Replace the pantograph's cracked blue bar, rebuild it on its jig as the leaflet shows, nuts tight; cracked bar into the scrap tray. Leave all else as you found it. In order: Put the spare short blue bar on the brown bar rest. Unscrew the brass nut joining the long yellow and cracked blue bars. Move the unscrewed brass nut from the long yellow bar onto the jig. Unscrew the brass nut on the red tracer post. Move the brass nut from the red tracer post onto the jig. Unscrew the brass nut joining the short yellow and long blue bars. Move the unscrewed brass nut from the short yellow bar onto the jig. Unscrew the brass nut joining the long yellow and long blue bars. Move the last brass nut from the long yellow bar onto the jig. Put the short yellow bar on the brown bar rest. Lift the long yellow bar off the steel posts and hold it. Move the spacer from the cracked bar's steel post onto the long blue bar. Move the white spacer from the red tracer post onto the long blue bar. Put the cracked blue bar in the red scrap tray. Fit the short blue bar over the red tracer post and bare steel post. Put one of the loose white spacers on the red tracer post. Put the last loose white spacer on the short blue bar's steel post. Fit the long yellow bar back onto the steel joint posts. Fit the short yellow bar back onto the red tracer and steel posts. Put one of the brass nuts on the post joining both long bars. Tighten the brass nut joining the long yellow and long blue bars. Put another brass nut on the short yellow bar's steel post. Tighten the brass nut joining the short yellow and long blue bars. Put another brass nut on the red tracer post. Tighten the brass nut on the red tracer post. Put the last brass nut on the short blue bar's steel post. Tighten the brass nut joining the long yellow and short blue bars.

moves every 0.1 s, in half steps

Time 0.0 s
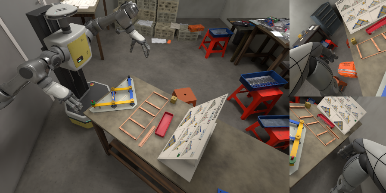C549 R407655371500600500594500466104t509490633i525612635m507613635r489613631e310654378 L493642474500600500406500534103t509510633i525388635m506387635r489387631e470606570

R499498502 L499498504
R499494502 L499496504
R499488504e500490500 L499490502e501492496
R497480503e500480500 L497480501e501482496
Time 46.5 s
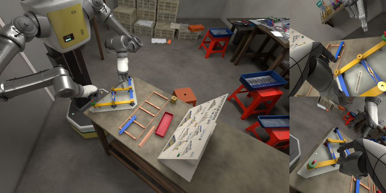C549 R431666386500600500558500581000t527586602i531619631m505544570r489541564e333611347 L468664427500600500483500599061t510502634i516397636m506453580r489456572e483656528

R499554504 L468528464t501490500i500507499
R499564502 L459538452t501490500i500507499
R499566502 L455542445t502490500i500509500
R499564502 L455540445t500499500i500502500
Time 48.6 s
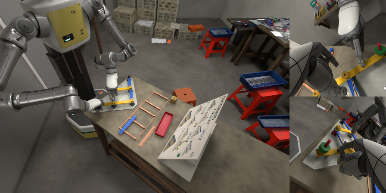C549 R431693386503600504558495581000t527586602i532620631m505544570r489541564e333627352 L453679409500600500483500599038t512487634i516412636m507453580r489456571e472662512

Ri497495502 L501502503
Ri497497501 L501512503
L501524503
Ri497495502 L501534503
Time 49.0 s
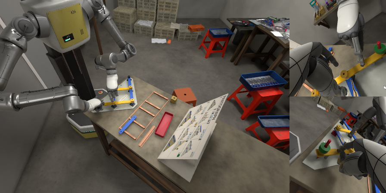C549 R431693386503600504558495581000t527586602i531620631m505544570r489541564e333627352 L453681409500600500484500599038t512487634i516412636m507453580r489456571e471663513

L499540502
L499536502
Ri497494502 L501524503
L501512503
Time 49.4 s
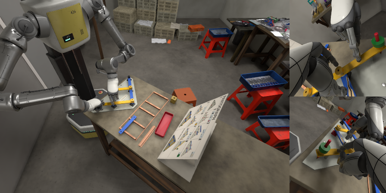C549 R431693386503600504558495581000t527586602i531620631m505544570r489541564e333627352 L453689409500600500484500599038t512487634i516412636m507453580r489456571e469665515

hold
Ri497493502
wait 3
Ri497492503
L500498500
hold
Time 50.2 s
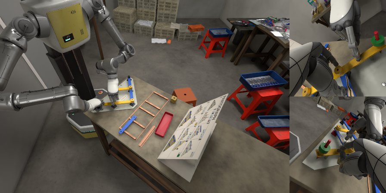C549 R431693386502600504558495581000t527586602i531619630m505544570r489541564e333627352 L453690409500600500483500599038t512487634i516412636m507453580r489456571e469665515

hold
Ri497492504 L509500516
L517500531
L518500535
